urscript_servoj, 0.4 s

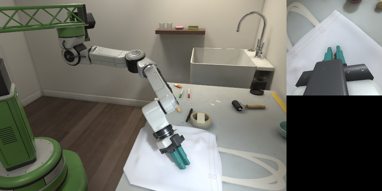R joints 45 89 107 58 -69 -42 -43, 523 -728 773, 20 -63 -75, -97 -25 -5, 16. Torso joints 267. Camera 152 -1112 1327, 43 78 -45, 87 -49 -3
servoj([0.7911, 1.5615, 1.8760, 1.0204, -1.2022, -0.7298, -0.7418])
rq_move(212)
set_torso([0.267])

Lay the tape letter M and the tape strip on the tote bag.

servoj([0.8051, 1.5525, 1.8685, 0.9561, -1.3110, -0.7436, -0.6363])
set_torso([0.268])
